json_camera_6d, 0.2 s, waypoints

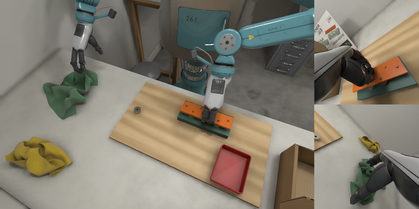R -250 -165 688, 5 56 82, -44 75 -49, 96, tips 15 -12 123, 21 106 124, 4 106 125. L 161 27 592, 5 56 83, 20 -82 54, 20, tips 15 -29 124, 21 -65 125, 4 -64 124. Base. Camera 592, -5 -56 -83
{"right": {"position": [-0.250, -0.165, 0.688], "rotation": [0.898, 0.339, -0.282, -0.438, 0.753, -0.491], "gripper": 0.096, "thumb": [0.015, -0.012, 0.123], "index": [0.021, 0.106, 0.124], "middle": [0.004, 0.106, 0.125]}, "left": {"position": [0.161, 0.027, 0.592], "rotation": [-0.978, -0.142, 0.151, 0.202, -0.815, 0.543], "gripper": 0.020, "thumb": [0.015, -0.029, 0.124], "index": [0.021, -0.065, 0.125], "middle": [0.004, -0.064, 0.124]}, "base": [0.000, 0.000, 0.000]}

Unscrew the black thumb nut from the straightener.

{"right": {"position": [-0.250, -0.165, 0.688], "rotation": [0.898, 0.338, -0.282, -0.438, 0.753, -0.492], "gripper": 0.096, "thumb": [0.015, -0.012, 0.123], "index": [0.021, 0.106, 0.124], "middle": [0.004, 0.106, 0.125]}, "left": {"position": [0.162, 0.028, 0.591], "rotation": [-0.956, 0.263, -0.127, -0.289, -0.784, 0.550], "gripper": 0.005, "thumb": [0.017, -0.043, 0.120], "index": [0.020, -0.055, 0.122], "middle": [0.004, -0.062, 0.123]}, "base": [0.000, 0.000, 0.000]}
